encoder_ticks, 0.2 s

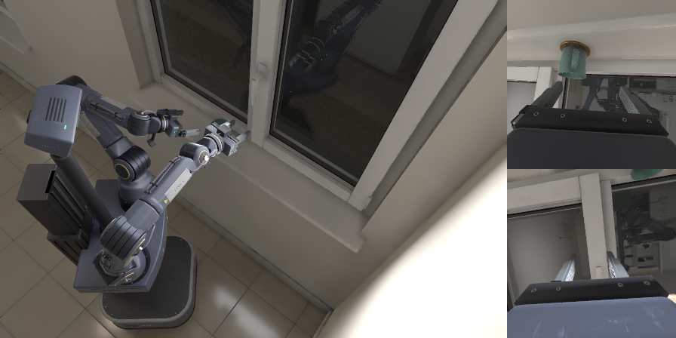R joints -35 23 20 86 -42 20 26, 475 186 1280, 62 71 -33, -75 66 3, 56. L joints -28 -41 5 139 -68 73 76, 280 332 1134, 68 49 -55, -59 80 -1, 109. Torso joints 489. Camera 453 -619 2298, 5 53 -84, 100 -3 5
1653,2310,2274,3023,1576,2279,2339,56,1734,1584,2105,3630,1275,2878,2917,109,489

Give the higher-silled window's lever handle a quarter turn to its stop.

1632,2336,2252,3014,1542,2213,2349,56,1730,1527,2130,3620,1314,2923,2860,109,489
